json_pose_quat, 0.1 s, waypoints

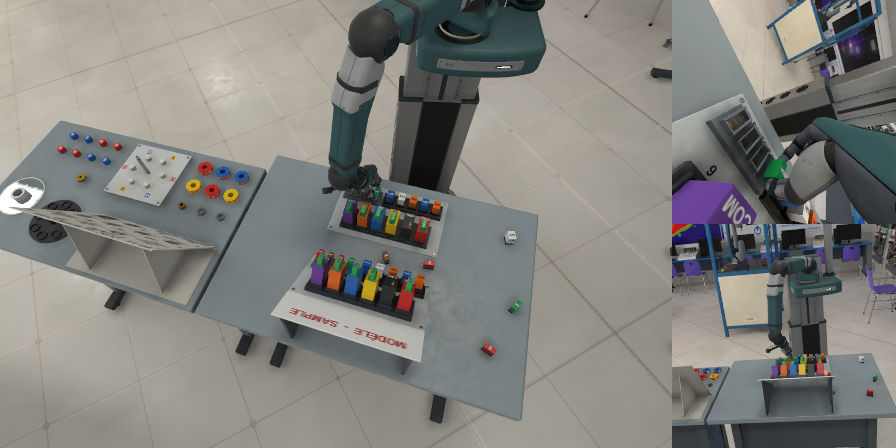R 305 -188 43, 8 40 -91, -98 18 0, 14, tips 15 26 124, 15 65 126, 7 45 62. Base. Camera 1026 -186 1044, -51 -10 -86, -11 99 -5
{"arm": {"position": [0.305, -0.188, 0.043], "rotation": [0.160, -0.625, 0.752, 0.131], "gripper": 0.014, "thumb": [0.015, 0.026, 0.124], "index": [0.015, 0.065, 0.126], "middle": [0.007, 0.045, 0.062]}, "base": [0.000, 0.000, 0.000]}

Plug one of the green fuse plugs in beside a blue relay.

{"arm": {"position": [0.305, -0.189, 0.044], "rotation": [0.163, -0.626, 0.751, 0.132], "gripper": 0.000, "thumb": [0.015, 0.025, 0.124], "index": [0.015, 0.064, 0.126], "middle": [0.007, 0.044, 0.063]}}
